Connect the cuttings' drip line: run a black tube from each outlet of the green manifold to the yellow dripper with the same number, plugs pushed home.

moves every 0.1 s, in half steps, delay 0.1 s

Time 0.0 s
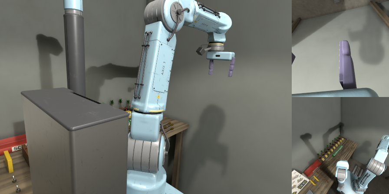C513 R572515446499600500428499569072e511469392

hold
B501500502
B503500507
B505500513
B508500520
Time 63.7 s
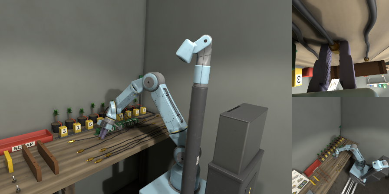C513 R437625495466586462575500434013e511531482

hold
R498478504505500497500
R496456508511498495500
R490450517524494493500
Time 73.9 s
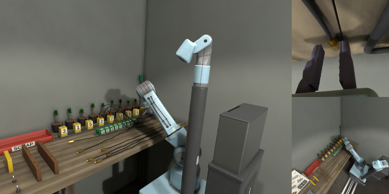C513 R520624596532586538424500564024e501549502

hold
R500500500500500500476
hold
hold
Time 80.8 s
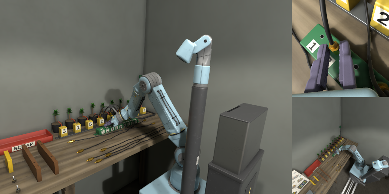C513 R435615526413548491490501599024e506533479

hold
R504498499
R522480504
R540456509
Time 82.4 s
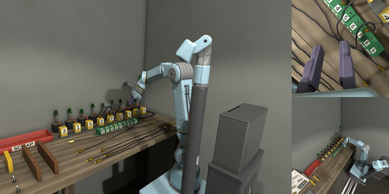C513 R479578536452588505471479593024e541516463

R592526544520490455500
R592524544519490453500
R587528543519488453500e479504505
R577538542518488452500
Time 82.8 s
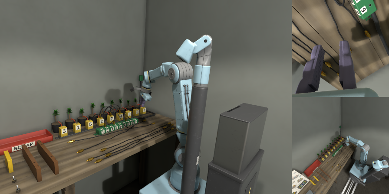C513 R498583546483597518457476587024e540517464

R563550539513488452500
R551560540511488452500
R536574539510488450500
R524582535508488451500
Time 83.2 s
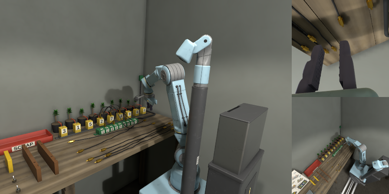C513 R510595555515595528442486580024e528520468

R517590536504488456500
R515592536503490462500
R511582531500496476500
R507564522
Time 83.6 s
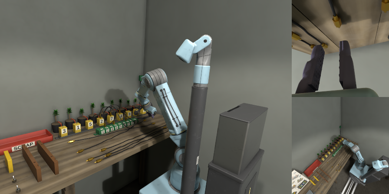C513 R513613563537587532435500576024e510530476

R505538514501500497500
hold
hold
R502500499
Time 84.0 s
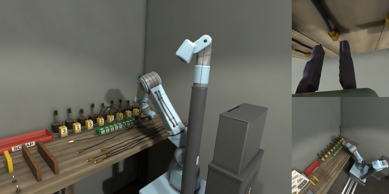C513 R513618564539586533435500576024e507533479

R502502499
R509510506498502501500
R518522512498504501500
R520526511
R514522507500502500500
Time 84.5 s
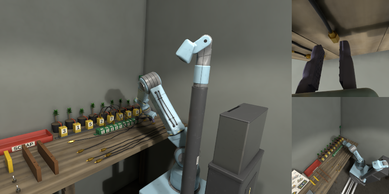C513 R516621566539587531436501577024e506534482

R509518503
R506518501
hold
R501504502
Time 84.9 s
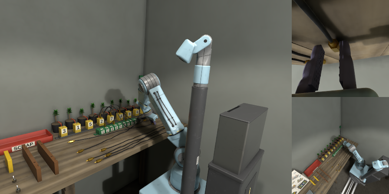C513 R518625567539587531437500578024e505535483

R500500500500500500476
hold
hold
hold
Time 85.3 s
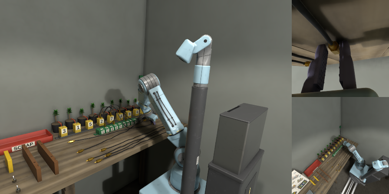C513 R518625567539587531437500578014e505535484

hold
hold
hold
hold
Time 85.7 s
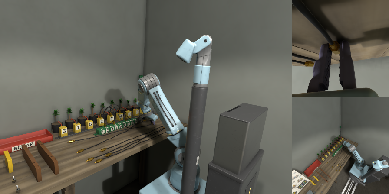C513 R518625567539587531437500578013e505535484

R497476502499502506500
R493454504496504512500
R485450510495506525500
R472458516491508537500
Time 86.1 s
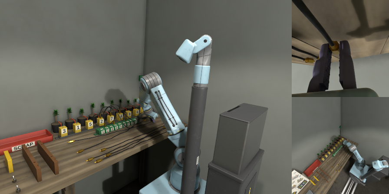C513 R516619568533590529439498579013e512531483

R469460519490510543500
R469458521490510546500
R467458520490508546500
R469456521490508546500
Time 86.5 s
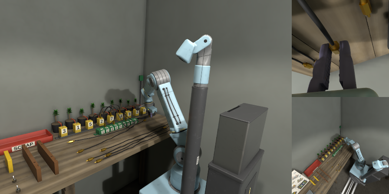C513 R510610572505598520448486584013e523528488

R466460521489510544500
R464464525487510545500
R462474526484508545500
R460482527483508543500
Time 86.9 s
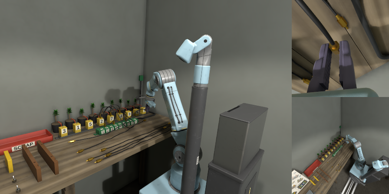C513 R502601576474596511460479589013e529529495

R455492530480510542500
R455498533480508542500
R453504534480508542500
R454504531478508542500
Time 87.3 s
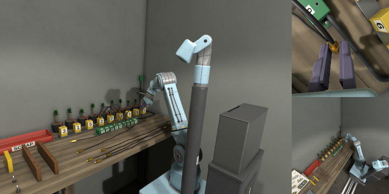C513 R492599583446584500472482594013e531536506

R451506528476506540500
R450506522476506540500
R444506507475504538500
R443508495478502535500
